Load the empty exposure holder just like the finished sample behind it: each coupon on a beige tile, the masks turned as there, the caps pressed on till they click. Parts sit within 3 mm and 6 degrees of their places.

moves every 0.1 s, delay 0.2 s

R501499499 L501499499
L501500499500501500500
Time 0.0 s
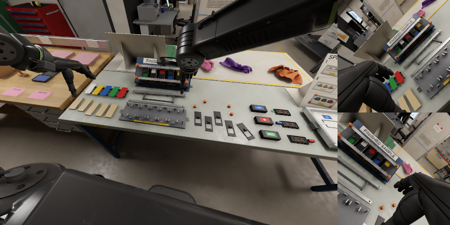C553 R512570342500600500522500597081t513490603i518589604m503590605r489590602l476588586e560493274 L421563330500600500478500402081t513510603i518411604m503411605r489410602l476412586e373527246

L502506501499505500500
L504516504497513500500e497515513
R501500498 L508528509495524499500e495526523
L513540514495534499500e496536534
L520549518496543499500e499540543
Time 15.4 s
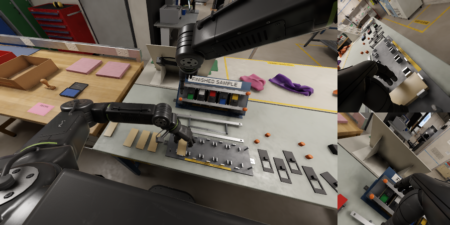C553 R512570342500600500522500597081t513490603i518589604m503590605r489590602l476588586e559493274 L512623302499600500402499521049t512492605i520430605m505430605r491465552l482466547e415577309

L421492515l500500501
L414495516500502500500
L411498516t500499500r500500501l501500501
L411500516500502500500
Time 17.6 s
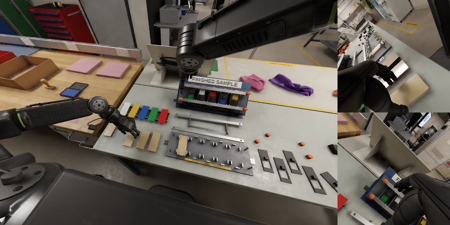C553 R512570342500600500522500597081t513490603i518589604m503590605r489590602l476588586e560493274 L449626313500600500404500527049t512492605i520430605m505430605r491466556l482467550e377556275

L501508499500500500500
hold
hold
hold
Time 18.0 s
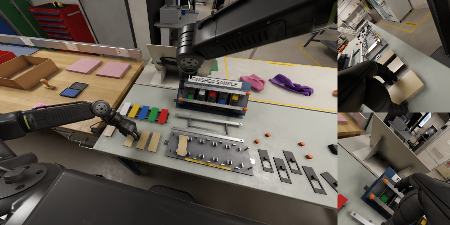C553 R512570342500600500522500597081t513490603i518589604m503590605r489590602l476588586e560493274 L449631313500600500404500527049t512492605i520430605m505430605r491466556l482467550e378558276

hold
Lt500496500i500505500m500505500
L501499500
Lt500496500i500505500m500505500
Lt500496500i500505500m500505500
Lt500496500i500505500m500505500
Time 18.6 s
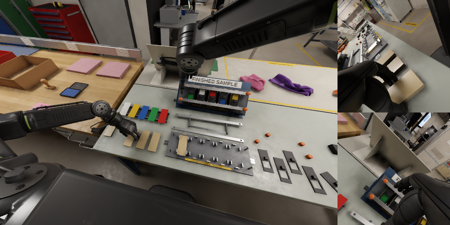C553 R512570342500600500522500597081t513490603i518589604m503590605r489590602l476588586e560493274 L449631313500600500404500527042t512489605i520434605m505434605r491466556l482467550e378559276

Lt500499500i500505500m500505500
Lt500496499i500502499m500502499
Lt501489498i500503499m500503498r500500498l501500498
Lt501483497i500505499m500505498
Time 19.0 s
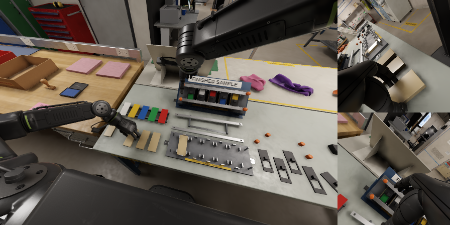C553 R512570342500600500522500597081t513490603i518589604m503590605r489590602l476588586e560493274 L449631313500600500404500527037t512488605i520438606m505438606r491466556l482467550e378559276

L501498499i499507499m500506498r500500497
L501490498t501484497i499509498m500508498l501500498
L504479498r500500498
L518467495500500499500r500500498l500500498
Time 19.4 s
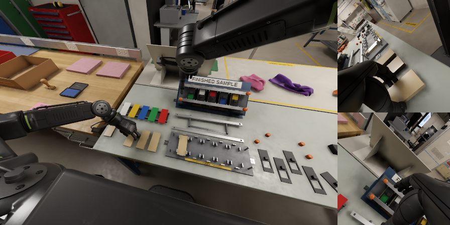C553 R512570342500600500522500597081t513490603i518589604m503590605r489590602l476588586e560493274 L449630313500600500404500527035t512485604i520438605m505437605r492467553l483467548e378558276

L536460493500499498500i499508499r500500498l500500498
L557463489500499496500e512506523
L572472486499499495500r500500498l500499498e522515536
L582483484499499494500e532521546
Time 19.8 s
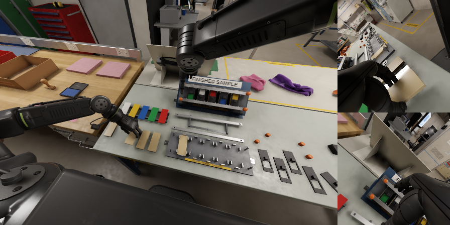C553 R512570342500600500522500597081t513490603i518589604m503590605r489590602l476588586e560493274 L458620312502600500404502526035t512486604i520438605m505438605r492467551l482467545e379558278

L587490483499498494500
L589495482500498494500r500499498l500499499
L590497482500498493500
L590498481500498493500
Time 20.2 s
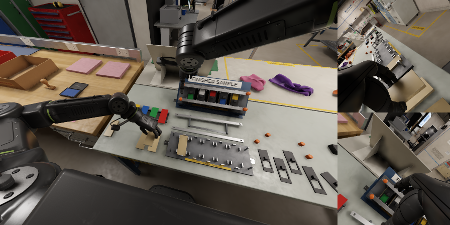C553 R512570342500600500522500597081t513490603i518589604m503590605r489590602l476588586e559493274 L484616307507600499403507525035t512486604i520438605m505438605r492467549l482466544e390565293

L589500481500498493500
L586504482500498493500
L579508483500498494500e568528524
L561513487e554523514
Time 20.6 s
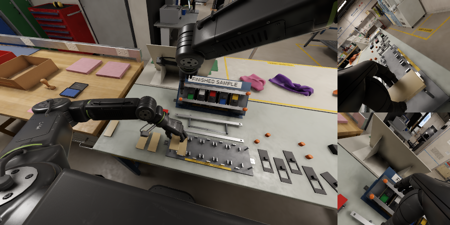C553 R512570342500600500522500597081t513490603i518589604m503590605r489590602l476588586e559493274 L512616302513599499404513523035t512486604i520438605m505438605r492466548l482466543e411575307

L542516490501499496500e537518506
L523513494r500499499l500499499
hold
hold
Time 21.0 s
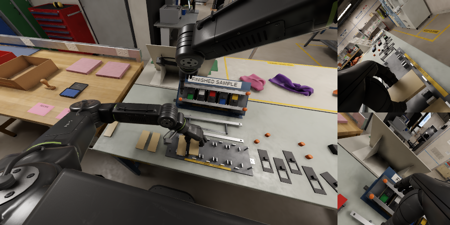C553 R512570342500600500522500597081t513490603i518589604m503590605r489590602l476588586e559493274 L528620299517599499404517522035t512486604i520438605m505438605r492466548l482465543e425582310

hold
hold
hold
hold
hold
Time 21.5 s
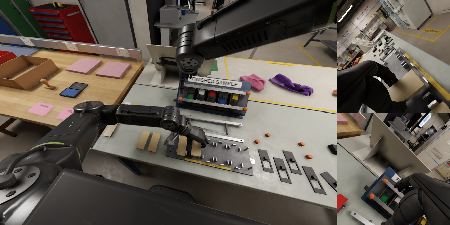C553 R512570342500600500522500597081t513490603i518589604m503590605r489590602l476588586e559493274 L529621299518598499404518522035t512486604i520438605m505438605r492465547l482465542e425582310

L500500499
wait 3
Ri501500500r500493501l500499501
Rm501500500r500468497l501483506
Ri502500500m502500500r501447475l505456499
Rr502455458l506447476
Rr502477462l504465460
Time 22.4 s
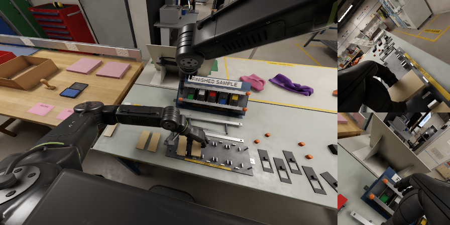C553 R512570342500600500522500597081t513490603i519589604m504590605r489569602l477578590e559493274 L529621299518598499404518522035t512486604i520438605m505438605r492465547l482465542e425583310

Rr501495479l502487468
Rr500499494l500500485
Rr500500495l501500496
Rr500500498 L500502498
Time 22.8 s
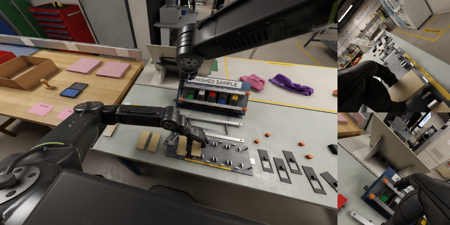C553 R512570342500600500522500597081t513489603i520589604m505590605r492533560l482532554e559493274 L529621299518598499404518522035t512486604i520438605m505438605r492465547l482465542e425583310

Rr500500498l500500499 L500507498499499501500
Rr500500499 L500510498
L500508498
Rl500501499 L499505497
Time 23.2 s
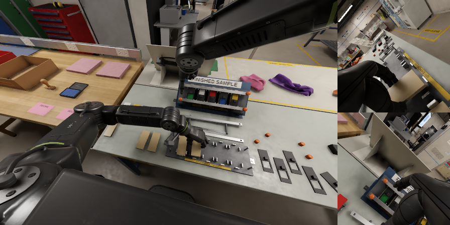C553 R512570342500600500522500597081t513489603i520589604m505590605r492533557l483532551e559493274 L529622299518598499404518522035t512486604i520438605m505438605r492465547l482465542e425583310

Rr500501499 L498502495
L496501495500500501500
L496500496500500502500
L497500498500500505500
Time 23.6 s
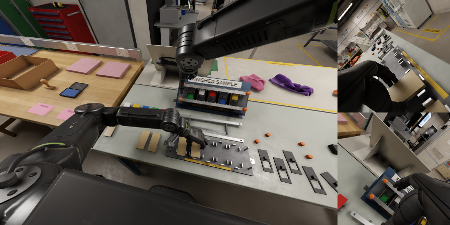C553 R512570342500600500522500597081t513489603i520589604m505590605r492534556l482533550e559493274 L528624298517599499404517521035t512486604i520438605m505438605r492465547l482465542e425584309

L499501498501500510500t503485497r499499500
L501502498501500513500
L502503498501500514500
L503506499501500511500
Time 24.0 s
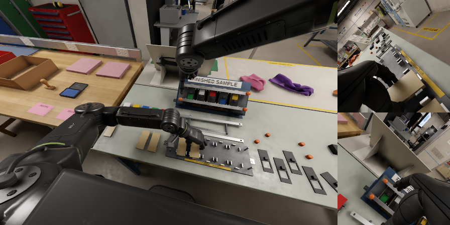C553 R512570341500600500522500597081t513489603i520589604m505590605r492534556l482533550e559493273 L528625298511599499403511521035t512485604i519437606m505437605r491465547l482465542e427583310

L502510499500500507500
L502510498
hold
hold
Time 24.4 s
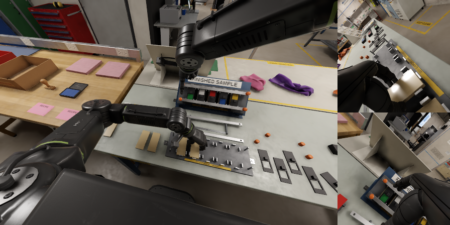C553 R512570341500600500522500597081t513489603i520589604m505590605r492534556l482533550e559492273 L528626298500600500402501521035t512485604i519438606m505437605r491464547l482465542e432582312

hold
hold
Rt500505501i500492501m500494500 L500500499t502492499i500504499m500504499
Rt500511501i500486501m500489500 L500499499t500499500i500499500m500500501
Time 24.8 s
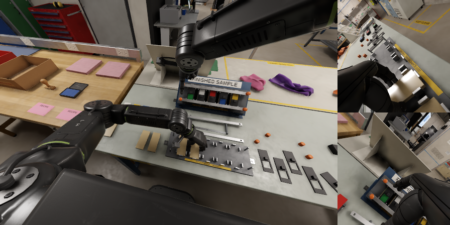C553 R512570341500600500522500597081t513489603i520589604m505590605r492534556l482533550e559493273 L528628298499600499402499521035t512485604i519438605m505438605r491464547l482465542e433583312

Rt500511501i500486501m500488500 Lt500501500m500499500
Rt500513500i500489500m500488500 Lt500501500i500498500m500498500
Rt500506500i500496500m500495500 Lt500502500i500498500m500498500
Rt500505500i500497500m500495500 L500498499t500502500i500497500m500497500
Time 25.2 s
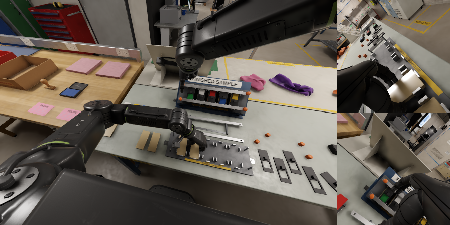C553 R512570342500600500522500597060t513502605i520573606m505577605r492534556l482533550e559493274 L528628298499600499402499521039t512487604i520436606m505436606r491464547l482465542e433583312

Rt500503500m500498500 L500489499t500505500i500494500m500494500r500500502l500501503
Rt500508500i500497500m500496500r500500499l500500499 L498480499t501503500r500501503
Rt500501500i500501500m500499500r500499500l501500500 L489473502r501503504l501502505
R500500499500499500500t500506500i500497500m500496500r500500499l500500499 L475473505r500501505l500501502
